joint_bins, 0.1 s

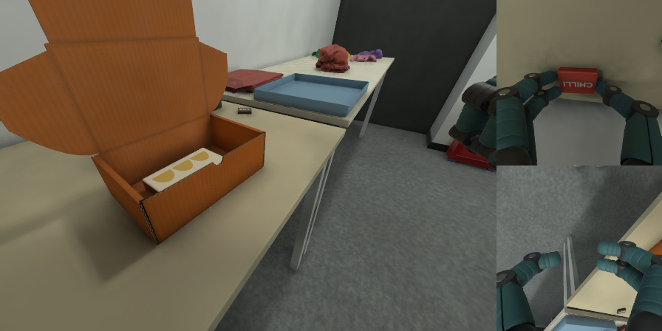R joints 83 89 -74 135 91 -68 -25, 347 -240 154, 7 14 -99, -1 99 14, 43, tips 0 -31 129, 12 29 130, -12 29 130. L joints 76 72 -102 45 111 -48 -42, 526 650 18, 16 22 -96, -86 51 -3, 47, tips 0 30 145, 12 -37 145, -12 -32 147. Torso joints 469. Base. Head 0 35. Camera 195 -1 257, 82 0 -57, 0 -100 0

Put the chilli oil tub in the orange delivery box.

128 128 128 128 128 128 128 87 128 128 128 128 128 128 128 128 128 128 128 128 128 128 127 128 62 128 128 128 128 128 128 128 128 128 128 128 128 128 128 128
